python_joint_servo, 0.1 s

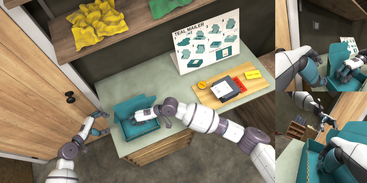R joints 67 16 -55 86 78 -46 -33, 716 218 28, 6 44 -89, 25 86 44, 10, tips 23 44 152, 30 74 154, 6 74 155. L joints 61 72 -45 95 124 -34 -14, 732 373 153, 9 -66 -75, -94 20 -28, 54, tips 21 -21 154, 30 -96 155, 6 -95 155. Torso joints 485. Base. Camera 335 149 1200, 44 0 -90, -29 -95 -15
right.servo_j([1.173, 0.273, -0.961, 1.493, 1.361, -0.795, -0.581])
right.gripper.move(0.010)
right.move_thumb(0.023, 0.044, 0.152)
right.move_index(0.030, 0.074, 0.154)
right.move_middle(0.006, 0.074, 0.155)
left.servo_j([1.064, 1.259, -0.793, 1.667, 2.159, -0.594, -0.237])
left.gripper.move(0.054)
left.move_thumb(0.021, -0.021, 0.154)
left.move_index(0.030, -0.096, 0.155)
left.move_middle(0.006, -0.095, 0.155)
torso.move(0.485)
base.move(0.000, 0.000, 0.000)

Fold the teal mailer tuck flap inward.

right.servo_j([1.162, 0.267, -0.966, 1.463, 1.368, -0.786, -0.619])
right.gripper.move(0.047)
right.move_thumb(0.016, 0.007, 0.155)
left.servo_j([1.261, 1.282, -0.933, 1.731, 1.768, -0.590, 0.234])
left.gripper.move(0.058)
left.move_thumb(0.021, -0.019, 0.154)
left.move_index(0.030, -0.097, 0.155)
left.move_middle(0.006, -0.097, 0.155)
torso.move(0.484)
